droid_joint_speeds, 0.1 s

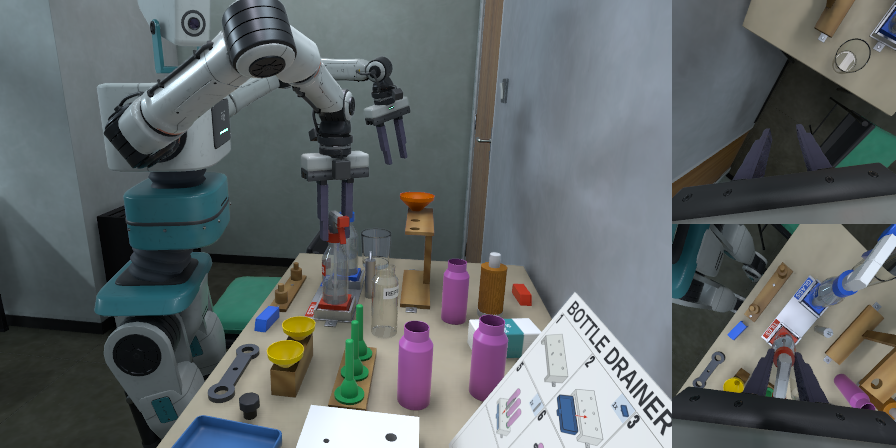R joints 125 34 -122 116 -67 68 142, 386 -137 184, -1 2 -100, 96 30 0, 36. L joints 121 41 -119 76 -78 80 -33, 595 328 270, 23 11 -97, -87 -43 -26, 46. Torso joints 394. Base. Camera 337 -1082 483, 5 96 -28, 100 -6 -1

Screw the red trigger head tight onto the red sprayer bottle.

[0.10, -0.05, -0.09, 0.09, -0.03, -0.11, 0.83, 0.80, 0.00, 0.00, 0.00, 0.00, 0.00, 0.00, 0.00, 0.64, 0.000, 0.000, 0.000, 0.00]
